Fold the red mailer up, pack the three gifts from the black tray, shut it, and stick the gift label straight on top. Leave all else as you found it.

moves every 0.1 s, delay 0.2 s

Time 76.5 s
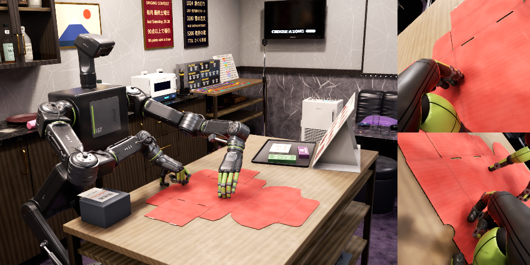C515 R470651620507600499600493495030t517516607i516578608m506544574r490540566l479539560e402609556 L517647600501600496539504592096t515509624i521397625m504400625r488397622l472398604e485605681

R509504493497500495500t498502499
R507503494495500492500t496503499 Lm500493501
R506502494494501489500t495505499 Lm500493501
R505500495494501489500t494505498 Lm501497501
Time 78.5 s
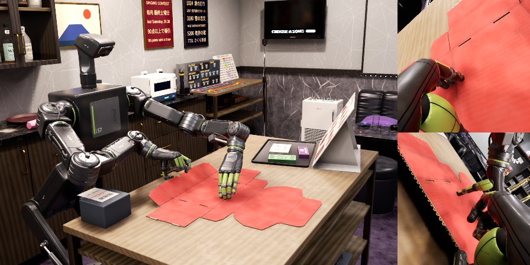C515 R474640617538590480592462500028t514518606i516578608m506544574r490540566l479539560e402609556 L517647599502600497538502592096t512509624i520400626m502395624r488397622l472398604e485605680

R520488484500500500500t499501499 Lt504492502i501501500m502505501
R524491483t497500499e499487493 L499517504t504493502i501500500m503505502
R526495482501500502500t497500500e500486494 Lt504494502
R525496483503499505500e502486497
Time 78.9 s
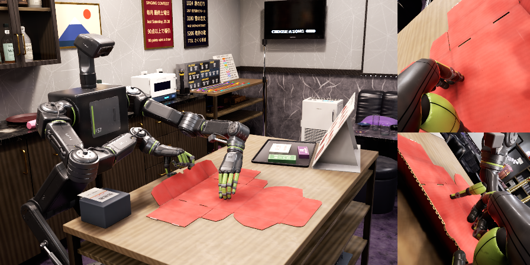C515 R478636613538590480592462500028t516518606i516578608m506544574r490540566l479539560e402606555 L517647599502600497538502592096t511509623i520401626m501395624r488397622l472398604e484605680

R524499484504500508500t498500500 Lt503495502
R524502485505500508500t499501500 Lt503494502
R523505485504500506500t501503499i501497499m500500499r500500499l500500499
R522508485503500504500t501505499i500496499m500500497r500500498l500500498
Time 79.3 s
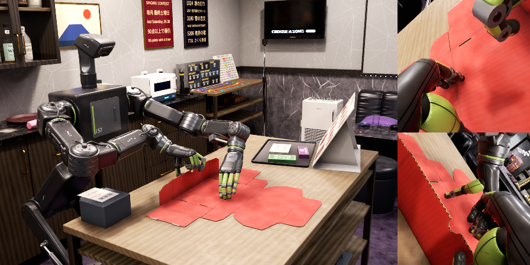C515 R487635607529594485595470499029t515517606i516578608m506544574r490540566l479539560e403601554 L517647599502600497538502592096t512509624i520400626m502395624r488397622l472398604e485605680

R519510487r500500497
R515511490i500498500m500500497l501501498
R510509493500500500500t499504500i500497500r500501498
R506507495t500505500i501497500m500500498r500501498l500501498
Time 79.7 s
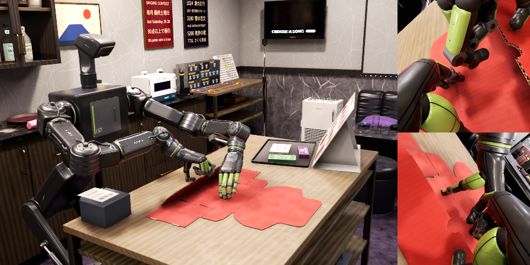C515 R495639602525596489597475498025t517519606i516574607m506544572r490540564l478539558e405600554 L517647599501600497539503592096t512509624i520401626m502395624r488397622l472398604e485605680

R506508495t499506499i500496499m500500498r500501498
R507509495t499508499i500496499m500500497r500500497l500500498
R508509495t499508499i500496499m500500497l500501498 L499517504504501502500t503493502
R508509495t500509499l500500498
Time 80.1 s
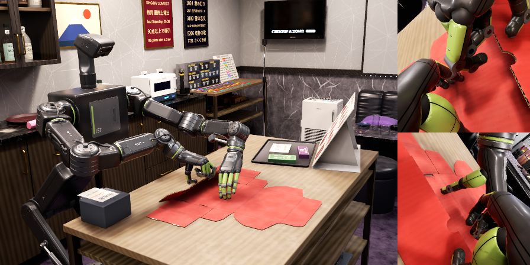C515 R496640601524596489597475498023t518520606i517570606m506544569r490541562l478540556e405601555 L517647600502600497538502592096t512509624i520400626m502395624r488397622l472398604e484605680

R504502498t499506500i500501500m500499500l501500500e500497499
R500493502t498500501i499506501m500500504r500500502l501499503 Li501501500
R491488507t497495502i499510502m500500506r500498504l501498503
R481486512499500499500t497493502m500500506l500498503 Lt503493502i501500500
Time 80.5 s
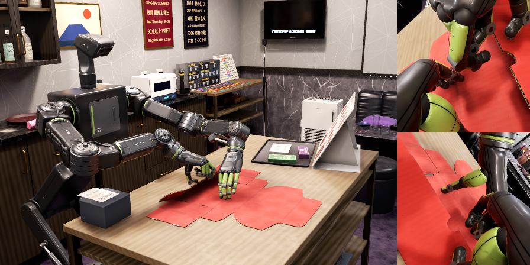C515 R496640601524596489597475498018t518523605i517568606m506543567r490541560l479540554e405600555 L517647599501600497538502592096t512509624i520400626m502395624r488397622l472398604e484605680

R477486513499500498500t497493502i499505501m500500504r500499503l500499502 Lt502491502
R478485512499500497500t498495501
R480482508t499498500l500500501 Lt502492502
R481479504501500501500r500501501l500501501e496487493 Lt502494502
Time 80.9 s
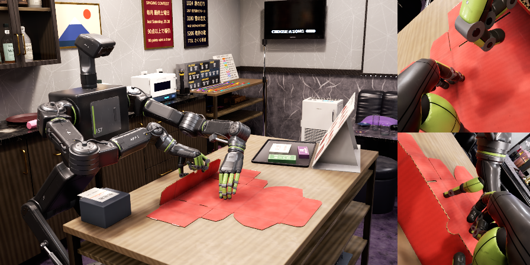C515 R488634606526596487596473498031t514515608i516578608m506543574r491539564l479538558e404599553 L517647599501600497539502592096t513509624i521401626m503395624r488397622l472398604e485605680

R475483492504500504500t502500499e484486485 Lt502495502i500499500
R467489480507500507500t502501500r500501501l500501501e469491478 Lt502496501m501504501
R461493472508500508500t502502500e457491474 Lt502495502
R458494470509500508500 Lt502491502i500502500m502505501
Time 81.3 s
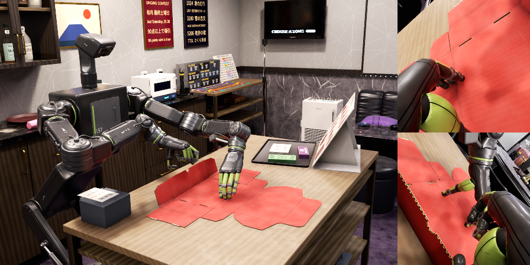C515 R477627606524597491597475497032t515514607i516578608m506544574r491540565l479539559e400595550 L517647599501600497539502592096t513509624i521400626m503395624r488397622l472398604e484605680

R458493470509501509500 L498517505t502493502i500501500
R458493470509501510500
R460493471509500509500 Lt502495502i501501500m502504502
R463494473508500508500 Lt502496501i501500500
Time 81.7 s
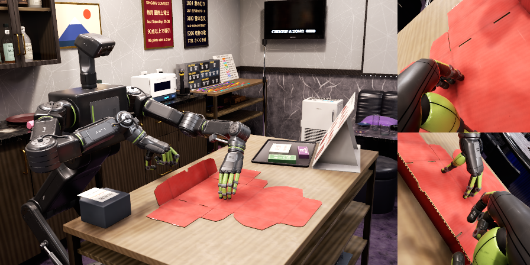C515 R456624593511599506599489493030t516516607i516578608m506544574r491540566l479539559e372590538 L517647599501600497539502592096t513509624i520399626m502395623r488397622l472398604e484605680

R470495478507500507500
R478496484505500505500 Lt502497501m502503502
R489498491503500503500
R497499497 Li500499500
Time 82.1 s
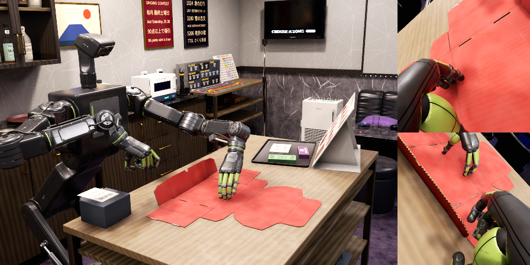C515 R442622585503599515600498492030t516516607i516578608m506544574r491540566l479539559e356587537 L517647599501600497539502592096t512510623i520399625m502395624r488397622l472398604e484605680

Lt503497501
hold
hold
hold
R502500501
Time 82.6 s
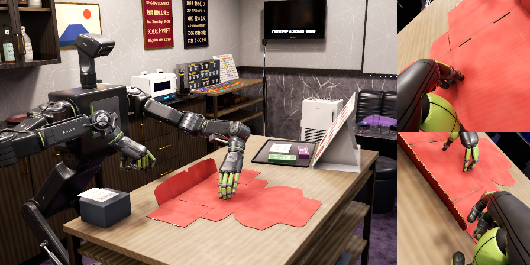C515 R440621583502598517600500492030t516516607i516578608m506544574r491540566l479539559e351586537 L517647599501600497539502592096t513510623i520399626m502395624r488397622l472398604e484605680

R503501501
hold
Lt502498501
R501500500
hold
Ri500500501 L498517505
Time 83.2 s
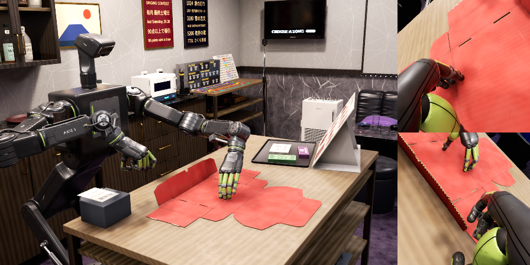C515 R440621583502599517600500492030t516516607i516578608m506544574r491540566l479539559e351586537 L517647599501600497539502592096t513510623i520399626m502395624r488397622l472398604e484605680

Rt501497506i500505508m499500508r499499503
Rt503488514i501515516m499506527r500497518l501497510
Rt499479516i502523515m498531546r497520547l500505533
Rt496477509i504518508m499554541r496553553l496534548
Rt498483502i502508501m501552525r496566535l491563534
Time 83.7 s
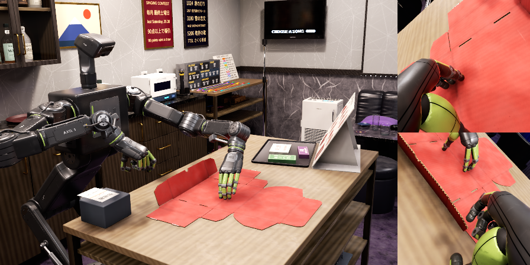C515 R440622583502598517600500492037t517512614i516585617m505543584r490538571l479538561e351586537 L517647599501600497539503592096t512510623i520399626m502395624r488397622l472398604e484605680

Rt499492499i502503499m499536506r500549510l492557511
Rm499517500l497532495
Rt500499500i502502500r501508499l500513494
Rl501506497 Lt503496501
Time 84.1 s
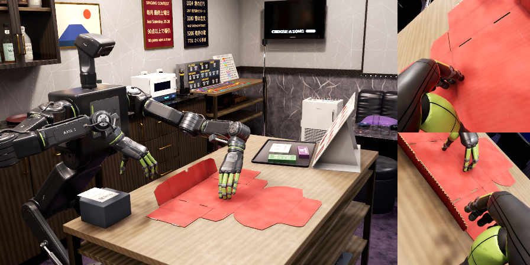C515 R440622583502598517600500492096t515489623i519604624m505598626r486599623l472591608e351586537 L517647599501600497539503592096t512510623i520399626m502395624r488397622l472398604e484605680

Lt503495502i501500500m502504502
Rt500502501i500497501m500498500r500498500l500499501 L498516505t502493502i501501500
R501500501l500499501 L497509505t502494502
R501501501t500504501i500496501m500496500r500495500l500497502 L496502506504499501500t502495501i501500500
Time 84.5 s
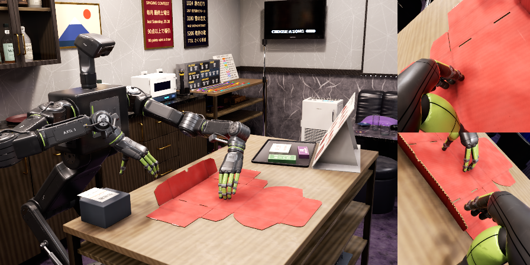C515 R440622583502598517600500492096t515488623i521606624m504606625r487607622l472604602e351586537 L517647599501600497539502592096t513510623i520399626m502395624r488397622l472398604e484605680

R500501501t500507502i500494502m500498500 L490497510t503497501m502504501
R498500502t500504501i500496501m500497500l500498501 L484495515t502500500i500499500e505507523
R497500503t500507501i500496501m500499500r500497500l500498501 L477495521
R498500503t500515502i500492501m500496500r500495500l500497502 L472496524t500503499m501500500
